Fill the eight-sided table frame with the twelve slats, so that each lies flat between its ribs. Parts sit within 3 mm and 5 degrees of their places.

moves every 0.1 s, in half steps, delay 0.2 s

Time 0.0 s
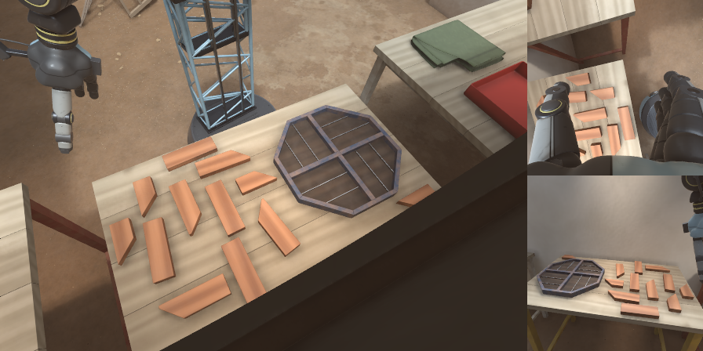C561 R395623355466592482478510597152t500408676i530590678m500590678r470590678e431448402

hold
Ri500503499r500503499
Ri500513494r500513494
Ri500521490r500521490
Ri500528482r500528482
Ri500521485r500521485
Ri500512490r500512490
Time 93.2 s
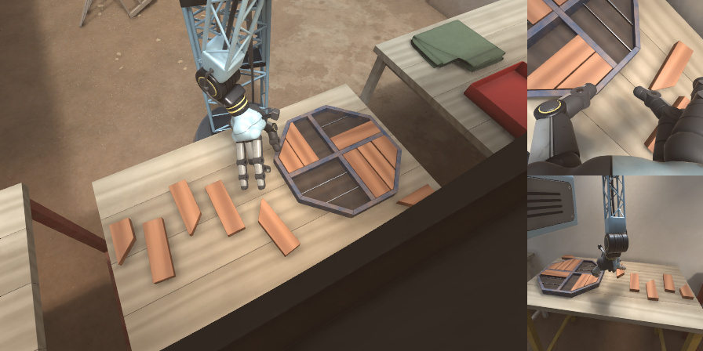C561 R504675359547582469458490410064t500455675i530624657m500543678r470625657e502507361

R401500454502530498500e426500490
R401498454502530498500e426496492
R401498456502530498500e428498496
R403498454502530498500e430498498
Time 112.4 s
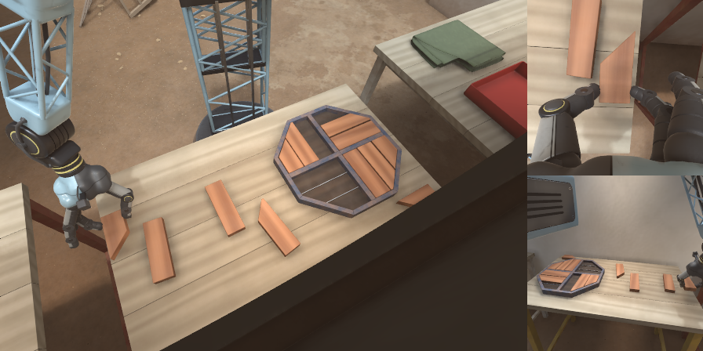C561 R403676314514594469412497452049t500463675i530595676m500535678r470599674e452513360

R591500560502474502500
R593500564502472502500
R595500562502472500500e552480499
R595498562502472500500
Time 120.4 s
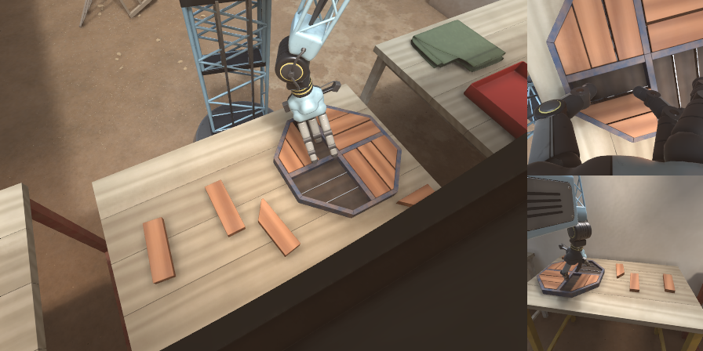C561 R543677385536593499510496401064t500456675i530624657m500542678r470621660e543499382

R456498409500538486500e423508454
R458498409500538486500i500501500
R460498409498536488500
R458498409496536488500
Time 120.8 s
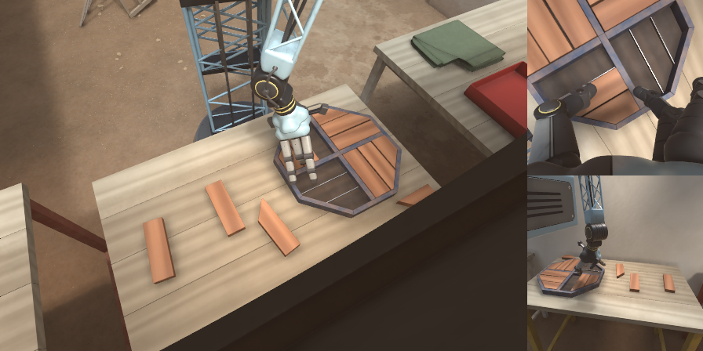C561 R534676365543590489483497402064t500455675i530624657m500542678r470622660e525500372

R460498411496536488500e443512475
R460498409494536488500
R460498409494536488500
R460498409494538488500
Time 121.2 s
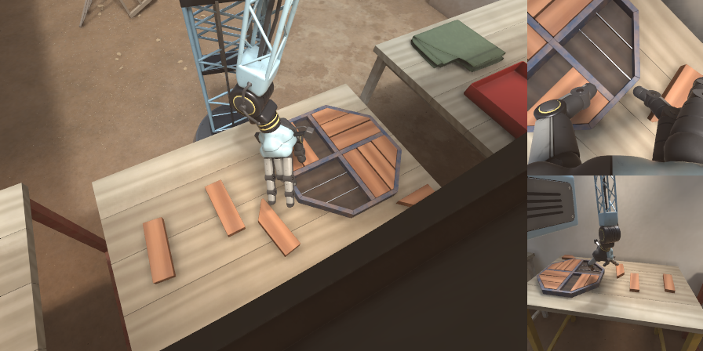C561 R526676346546586476458497409064t500455675i530625657m500542678r470622660e512502366

R460498411494538490500e462514485
R462498411492536490500e474514489
R464500413490536490500
R464504419492534492500
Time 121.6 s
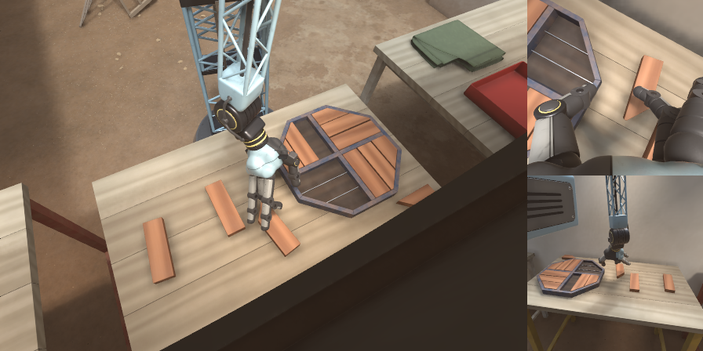C561 R518675327544581461436498424064t500455675i530625657m500542678r470622660e503504362

R473510441494526494500
R485516464494516498500
R494516484496508500500
R498508492
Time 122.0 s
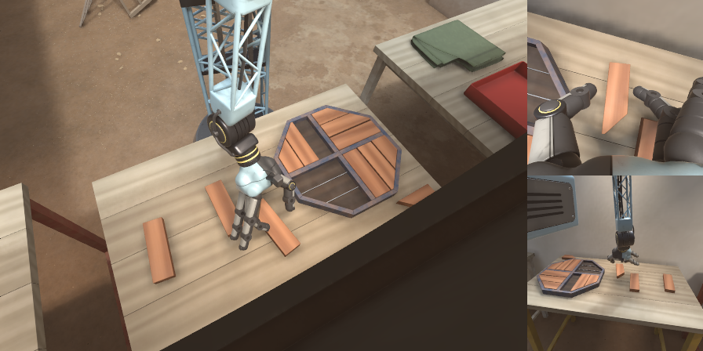C561 R512678314539577450422498437064t500455675i530625657m500543678r470622660e499509360

hold
R500502500
hold
R500500500
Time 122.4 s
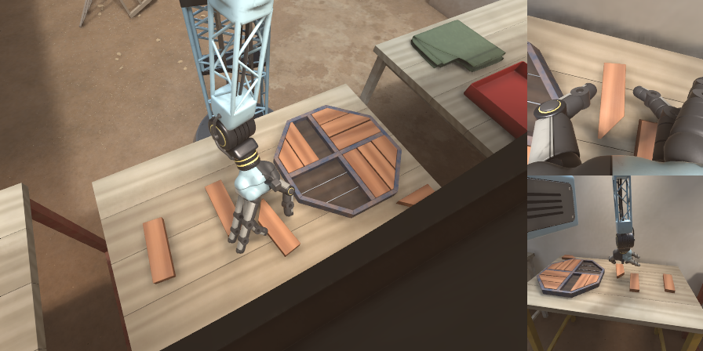C561 R512679313538577448422497438064t500455675i530625657m500543678r470622660e499511360

hold
hold
hold
R502520498
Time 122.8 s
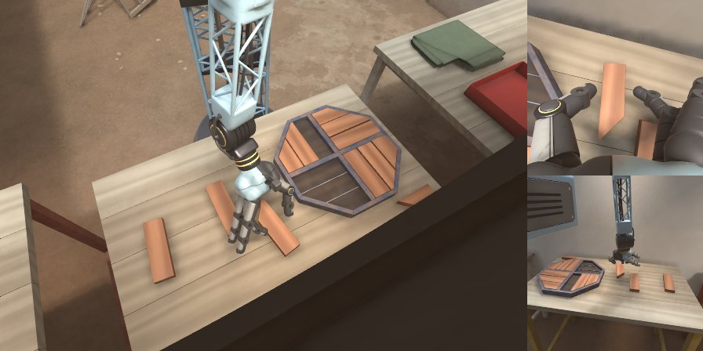C561 R512679312538577448422497438064t500455675i530625657m500543678r470622660e499511360

R502540498500502500500e508540492
R500550498e508552490
R500544498e506546492
R500538500e504540494
R500530502e502532496
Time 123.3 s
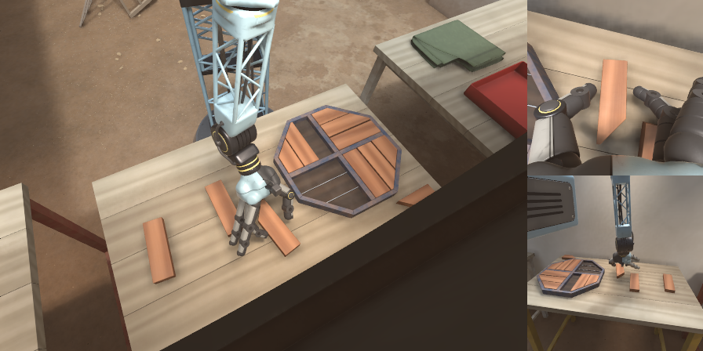C561 R512686312538577448421497439064t500455675i530625657m500543678r470622660e500519358

R500516500e502518498
R500506500
hold
Rt500501500m500499500r500503497
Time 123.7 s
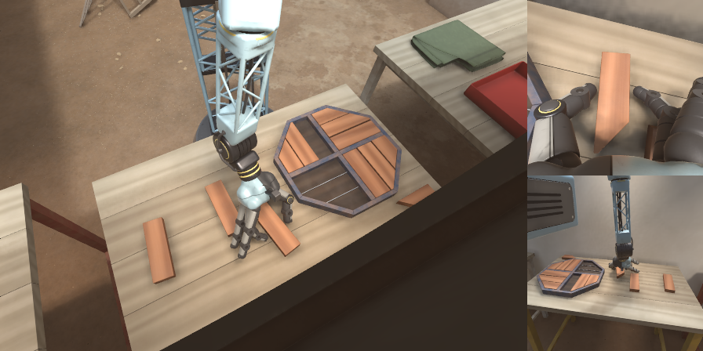C561 R512692312538577448421497439064t500455675i530625657m500543678r470622660e500523358

Rt500505500m500495500
Rt500508500m500492500
Rt500511500m500489500
Rt500502500m500496500r500503497
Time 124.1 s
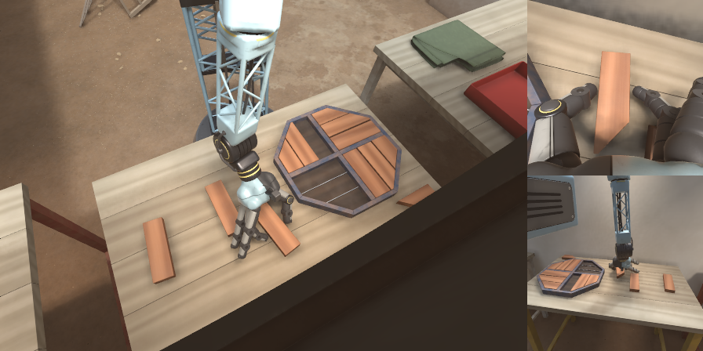C561 R512692312537577448421497439057t500458675i530625657m500539678r470621660e500523358

Rt500509498i500497503m500485496r500501499
Rt500518495i500494505m500470490r500498502
Rt500525493i500492506m500462486r500494504
R500496500t500524493i500492506m500464487r500493506
R500484500t500527492i500492506m500462486r500493505
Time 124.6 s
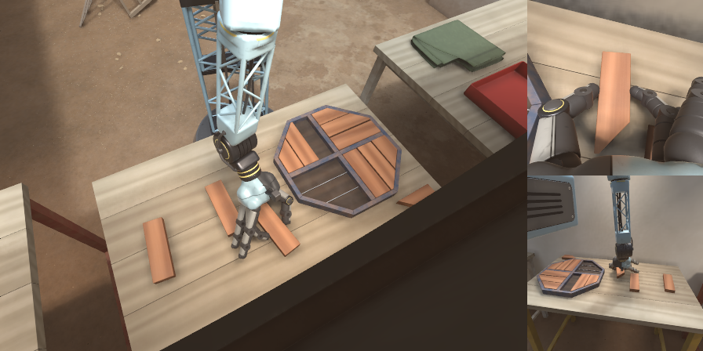C561 R512692312537577448421497439050t500462675i530621660m500535677r470619662e500523358

R500470500i500492505r500492505
R500454500i500492505r500492505
R498446500i500492505m500461486r500492505
R498448500i500492505r500492505e498454510
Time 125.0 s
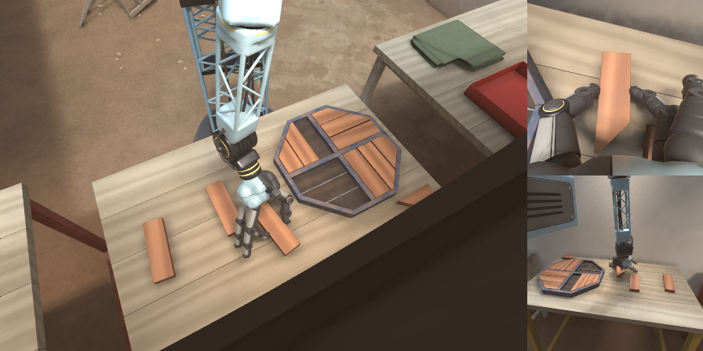C561 R512688312537577448421497439049t500462675i530611667m500535677r470609669e500518358

R500458500i500492505r500493504e502462510
R502476502i500492504r500496502
Ri500493504r500498501
Ri500494503r500498501
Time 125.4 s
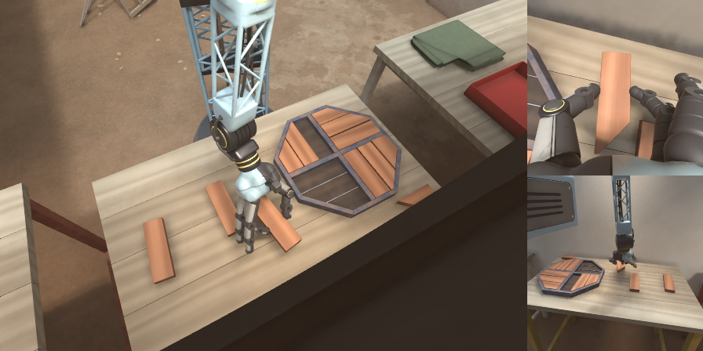C561 R512678312537577448421497439049t500463675i530602673m500535677r470601674e500510360

hold
hold
R508492506500492498500
R516488512500484498500
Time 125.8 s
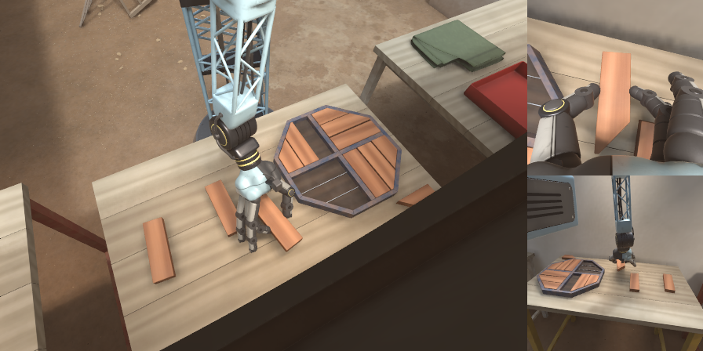C561 R512678312537577448421497439049t500463675i530596676m500535677r470599675e500510360

R526490519500474500500
R537496525500466500500
R543498527500460500500e500498500
R543500529502458500500
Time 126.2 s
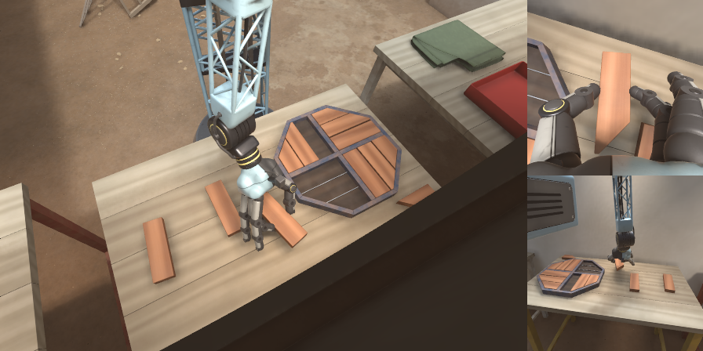C561 R516676315544577454430497429049t500463675i530595676m500535677r470598675e498508360

R543500529502458500500
R543500529502460498500
R543498529502460498500
R543498527502460500500e516506502
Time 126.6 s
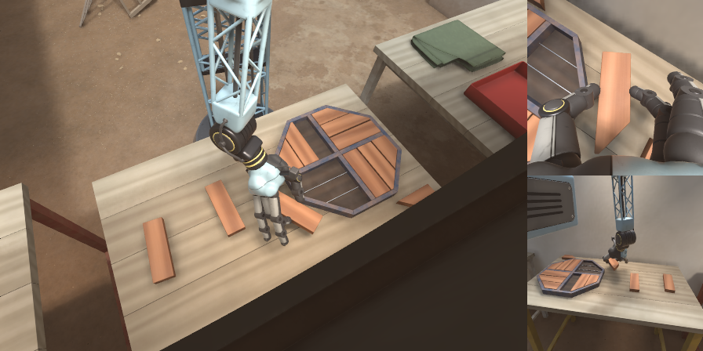C561 R525676321556577469454498411049t500463675i530595676m500535677r470598675e498509360

R545498527502460500500e526506503
R545500527502460500500e532506505
R545500529500460500500
R545500529500460500500
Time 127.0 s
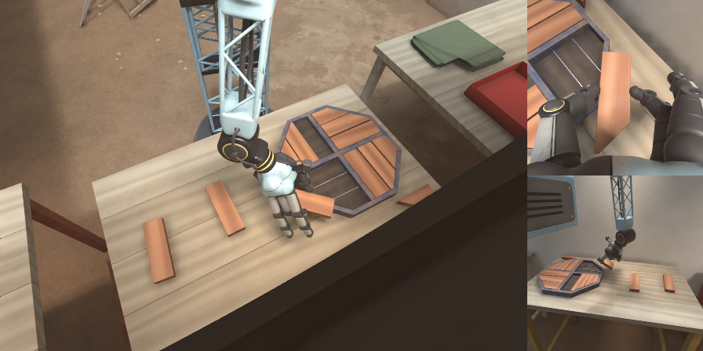C561 R535676328563577487480499402049t500463675i530595676m500535677r470598675e503510361

R547500529502460500500
R547500527502460500500
R545500529502460500500
R545498529502460500500
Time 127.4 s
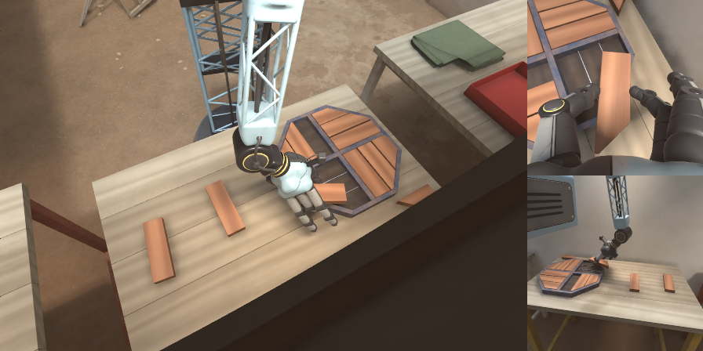C561 R544676334564577505509499400049t500463675i530595676m500535677r470598675e511512362

R545502527500460500500
R543508525500464500500
R530520519500474500500
R518526512500484500500
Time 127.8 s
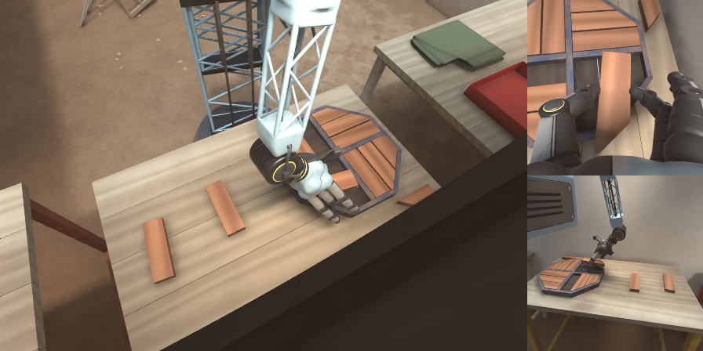C561 R553677340560577523537499407049t500463675i530595676m500535677r470598675e521516365

R506520504
R502510502
R502502500500500500500
R500502500
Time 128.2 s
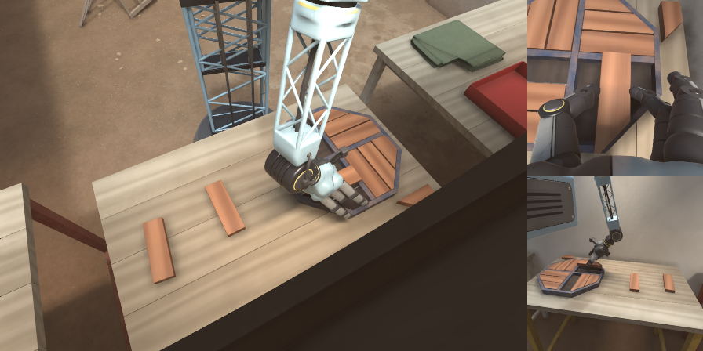C561 R556681342557577530546500411049t500463675i530595676m500535677r470598675e523520365

R500502500
hold
hold
hold
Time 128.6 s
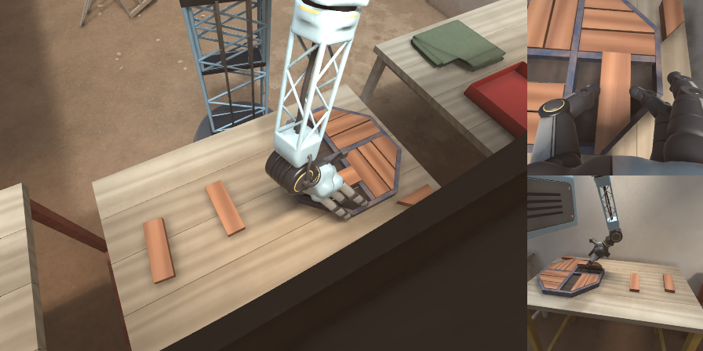C561 R557682343557577530547500412049t500463675i530595676m500535677r470598675e524521365

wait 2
R498500498
R498504498
R498506500
R500510500
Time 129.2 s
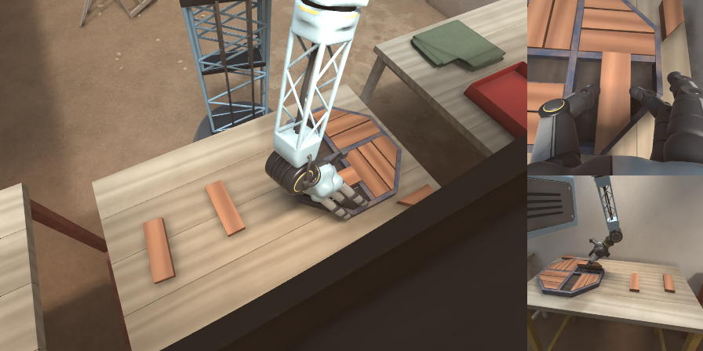C561 R556682342557577530547500412049t500463675i530595676m500535677r470598675e523521365

R500512500
R500514500
R500512498
R500512498
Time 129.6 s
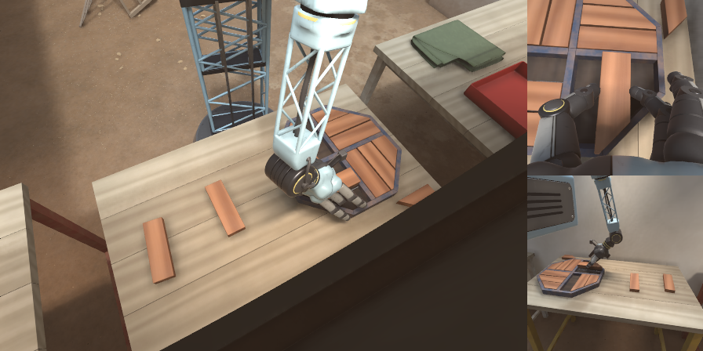C561 R556685342557577530547500412049t500463675i530595676m500535677r470598675e523524365

R500512498
R500510500
R500508500
hold
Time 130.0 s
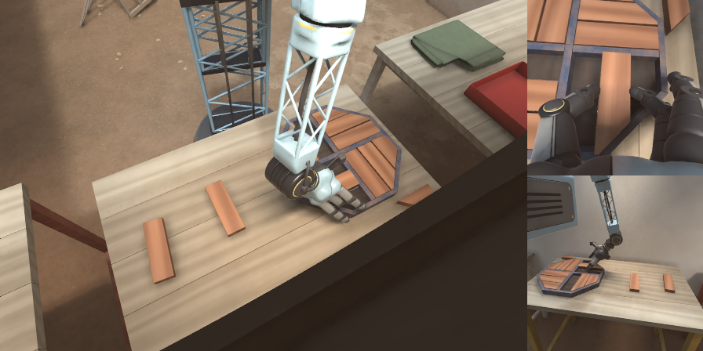C561 R557687342557577530547500412049t500463675i530595676m500535677r470598675e523526364

R500504500
hold
hold
hold
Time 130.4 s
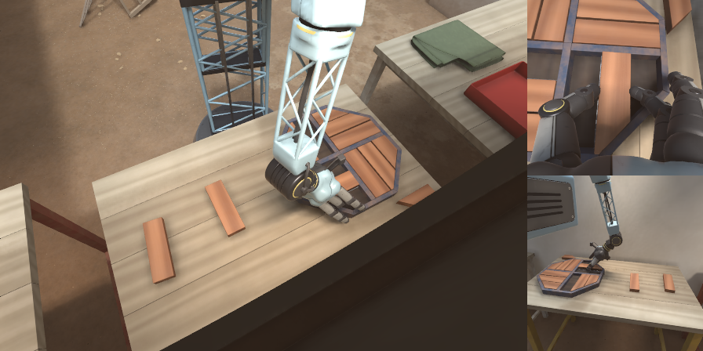C561 R557688342557577530547500411049t500463675i530595676m500535677r470598675e524527364

Rt500520495m500470491r500499500
Rt500507499m500489498
Rt500499500m500500501r500501500
Rm500501500r500501500
R500500502t500499500
Rm500500499
Rt500497500m500502500
Rt500496500m500503500
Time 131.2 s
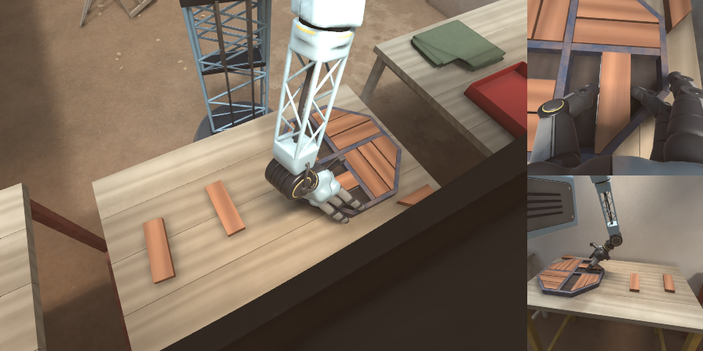C561 R557688342557577530546500411054t500460676i530595676m500538678r470599675e523527364

hold
Rt500498500i500507497r500506497
R498496500i500517491r500514492
R498476500i500517490r500514491
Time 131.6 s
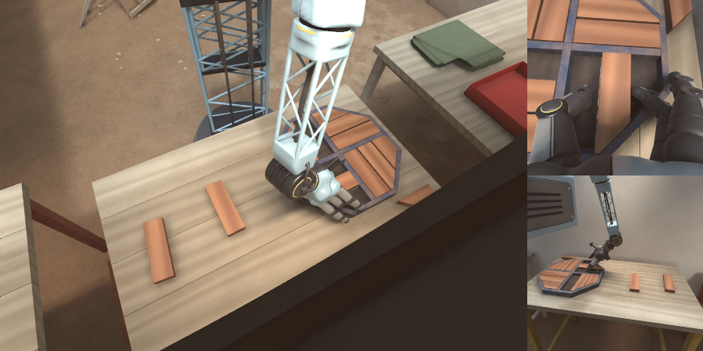C561 R557688342557577530547500411059t500457676i530596676m500540678r470599675e524527364

R494452500500504500500i500515490r500511492
R472442501498514504500i500512491r500513490
R448448499498526506500t500498500i500512490m500502500r500515488
R430468498498534506500m500503500e452442495
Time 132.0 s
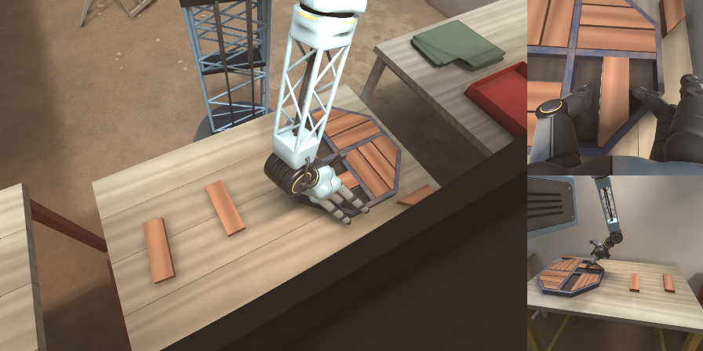C561 R554681342557578527543500410060t500457676i530615665m500540678r470611668e523519365

R424486498498536506500t500498500i500506495e446458491
R422496498498538508500e448468491
R424498498498538508500
R424498498498538510500
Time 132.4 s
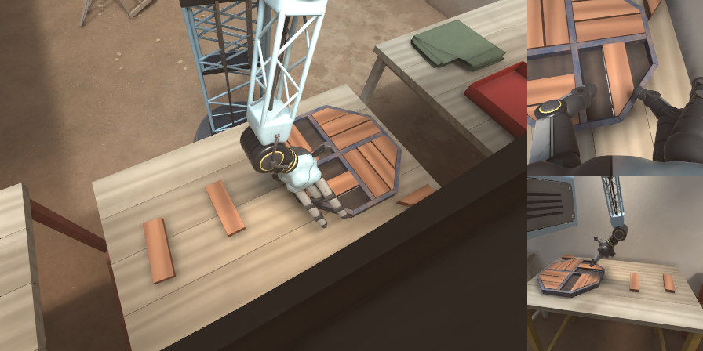C561 R540676341558581511518500402064t500456676i530625657m500543678r470624657e513509364

R424498500498538510500
R424498500500538510500
R424498498500538508500
R424498498500540508500
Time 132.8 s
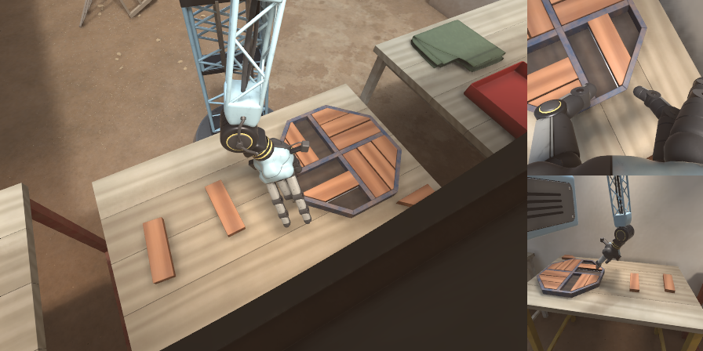C561 R524676341553584494491499400064t500456676i530625657m500543678r470625657e504504363

R426498498500540508500
R428498498502538510500e484488500
R426498496502538510500e490488502
R426498496504538508500e486492500
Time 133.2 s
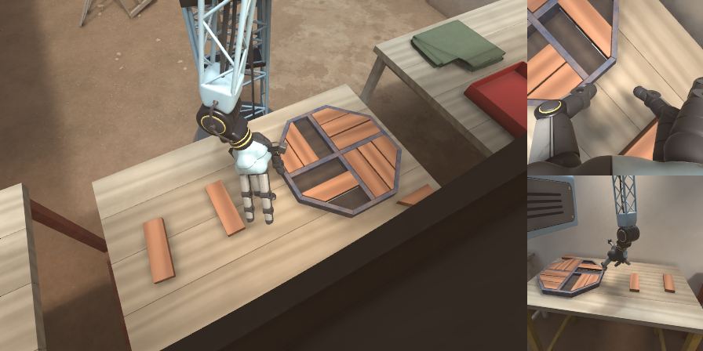C561 R508676340545587481463499407064t500455676i530625657m500543678r470625657e498501363

R426498498504538508500
R426496498504538508500
R428498498504538508500
R428498496504538508500e486492500
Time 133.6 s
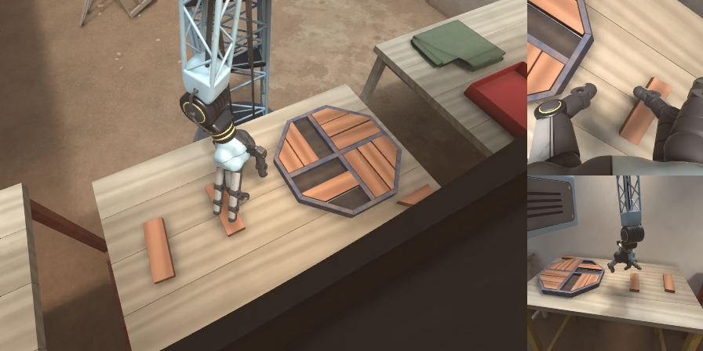C561 R493675339533590473439499420064t500455676i530625657m500543678r470625657e494499363

R426498496506538508500e486494500
R428498496506538506500e482494500
R434502495506536506500
R450510497504526504500
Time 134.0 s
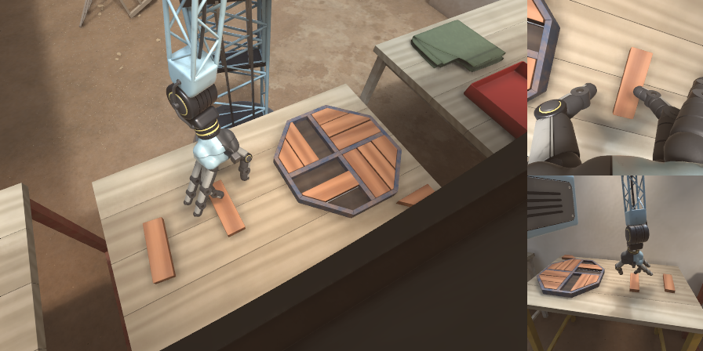C561 R477675338521593469420498440064t500455676i530625657m500543678r470625657e490498362

R470516497502516504500
R484516498500508502500
R494508500500504502500
R496504500
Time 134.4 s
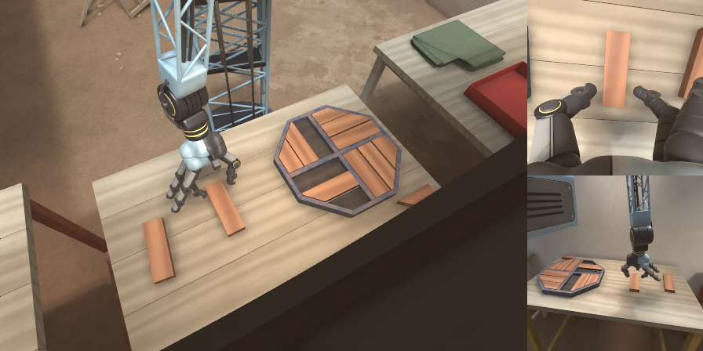C561 R469678337515594469412498452064t500455676i530625657m500543678r470625657e487500362

hold
hold
hold
hold
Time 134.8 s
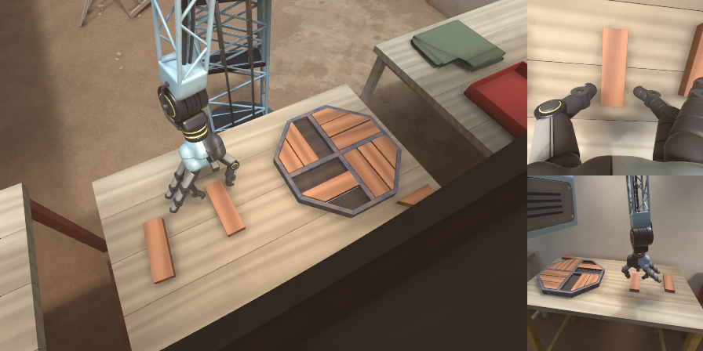C561 R469678337514594469412497452064t500455676i530625657m500543678r470625657e487500361

R502520500
R504540500
R504550500e510552486
R502546502e512548488
R500540502e508542490
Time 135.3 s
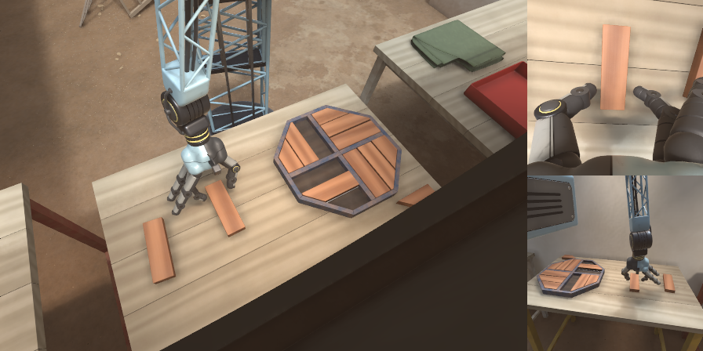C561 R469685337514594469412497452064t500455676i530625657m500543678r470625657e488507359

R500532500e506532492
R500518500e504520496
Re500506498
hold
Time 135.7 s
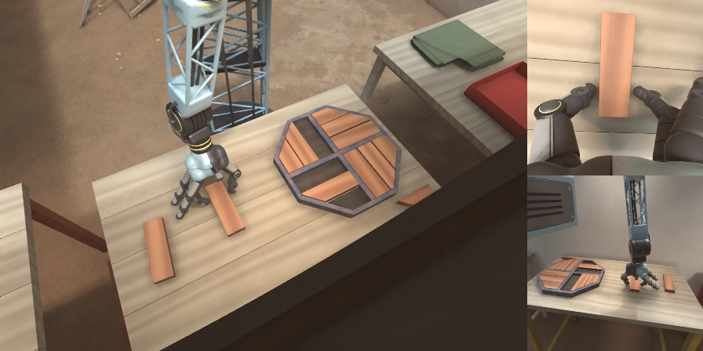C561 R469691337514594469412497452064t500455676i530625657m500543678r470625657e489514358

Rt500502500m500498500
Rt500505500m500495500
Rt500508500m500492500
Rt500511500m500489500
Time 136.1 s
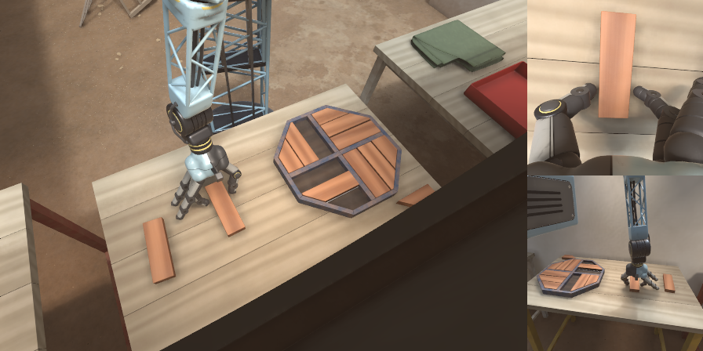C561 R469691337514594469412497452062t500457676i530625657m500542678r470625657e489514358

Rt500502500m500496500
Rt500509498i500497502m500485496r500497502
Rt500518495i500494505m500470490r500494505
Rt500526492i500493506m500461485r500492507
R500498500t500525492i500492506m500463486r500492506
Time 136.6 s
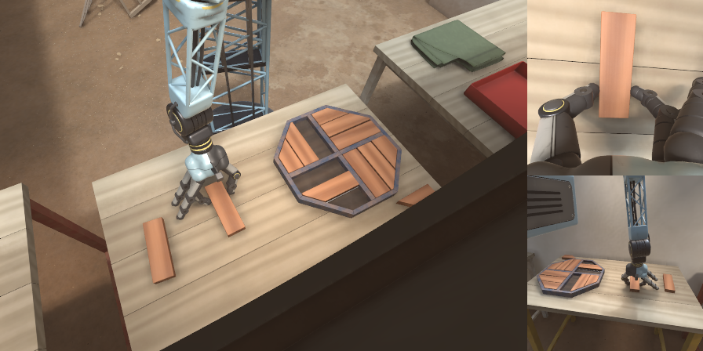C561 R469691337514594469412497452050t500462676i530622659m500536678r470622659e489514358

R500486500t500527492i500492506m500461486r500492506
R500470500i500492506r500492506
R500452500i500492505r500492505e496452512
R500444502i500492505r500492505e498444516
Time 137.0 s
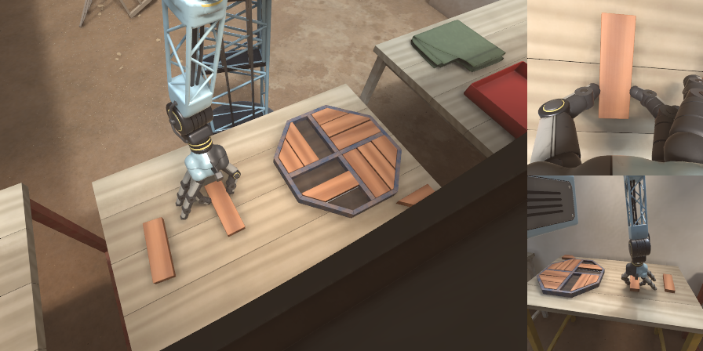C561 R469689337514594469412497452049t500463675i530613666m500535677r470613667e488511358

R500448502i500492505r500493504e496448516
R500460500i500492505r500492504e494460512
R500476500i500492505r500493504e496476508
Ri500494503r500493503e498492504
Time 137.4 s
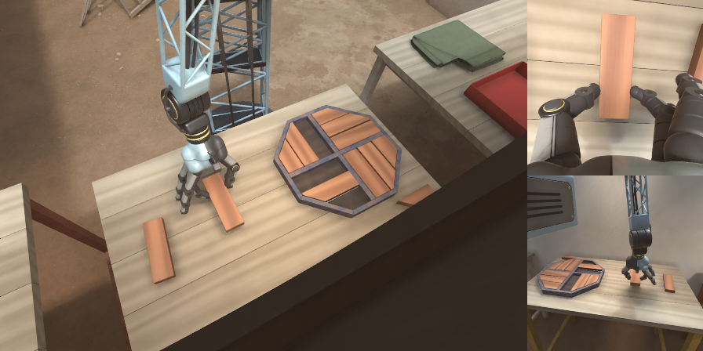C561 R469679337514594469412497452049t500463675i530604672m500535677r470604672e488501361

Rr500494503
hold
R502498502i500498501r500497501
R512488510
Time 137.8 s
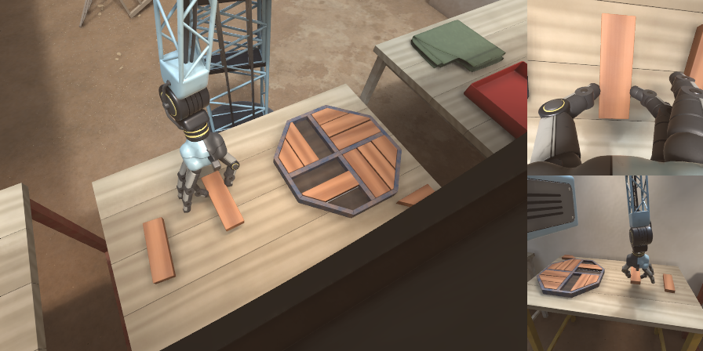C561 R470677337514594469412497452049t500463675i530598675m500535677r470596676e488500362

R527480523
R549482543502500500500e552484513
R569492558e576494514
R582498568502500500500e592500518
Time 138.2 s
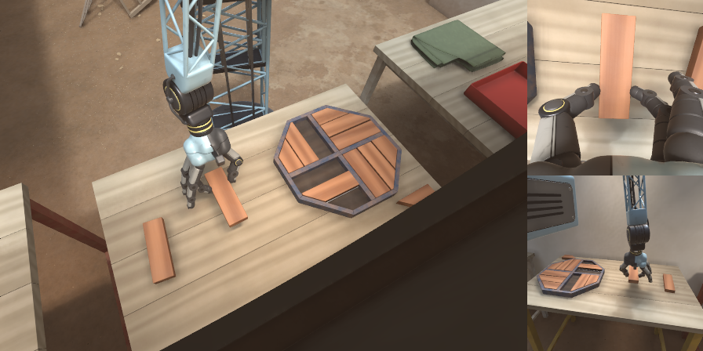C561 R475675342514594469412497452049t500463675i530596676m500535677r470594676e493497363

R584500572502502500500e590502520
R582498572504502500500e593502526
R582498570e589502528
R582500570e589502532
